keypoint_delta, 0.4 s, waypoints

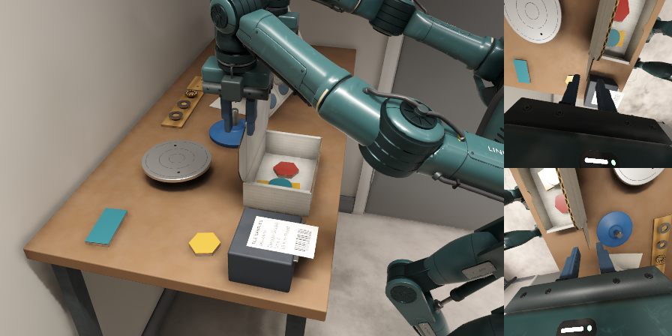R 46 390 928, -2 100 -7, -97 0 24, 30. L -18 391 663, 2 100 8, 97 0 -24, 30. Base. Camera 609, 1 59 81, 100 -1 0

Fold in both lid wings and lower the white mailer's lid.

R499558495 L502558504499499500499500500 B500500500
